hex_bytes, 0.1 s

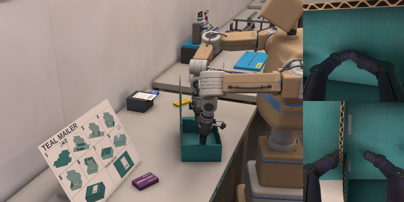R 194 831 1551, 0 100 -2, -5 -2 -100, 32, tips 0 -24 146, 0 24 147. L 197 846 1417, -9 98 19, -6 19 -98, 0, tips 0 0 143, 0 -10 145. Base. Camera 1662, -1 40 92, 100 3 0

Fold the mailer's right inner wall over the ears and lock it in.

7FE7F380F800800800D1C8008148008007EE800800800800800800800FFF800800800800800800800800800
